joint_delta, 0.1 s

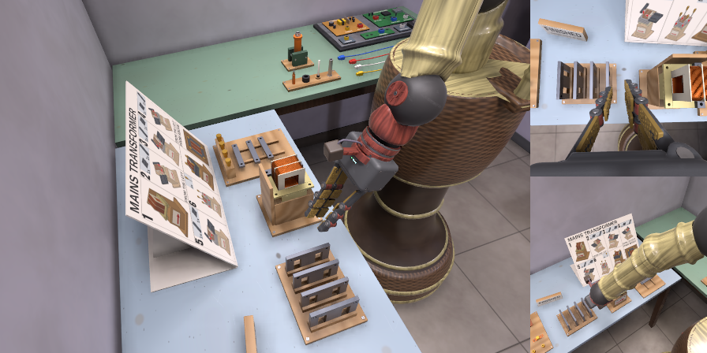R joints -45 10 42 96 -58 21 -91, 505 349 142, 44 0 -90, 13 -99 6, 23. Torso joints 251. Base. Camera 669 705 680, -11 -67 -73, -97 22 -6

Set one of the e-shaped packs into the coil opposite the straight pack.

R500508552435439483585500 B500500500
